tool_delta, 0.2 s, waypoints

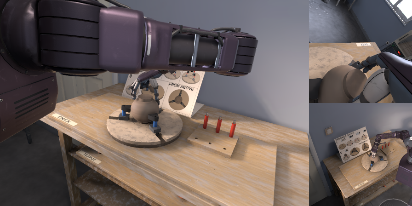R -21 261 658, 0 100 4, -100 -1 5, 72, tips 12 -3 105, 20 81 106, 5 81 105, -9 34 51, -18 33 46. Base. Camera 1239, 2 40 92, 100 -5 0

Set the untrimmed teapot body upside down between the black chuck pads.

R500500500500500500499t500501500i500500500m500500500r500500503l500499503 B500500500
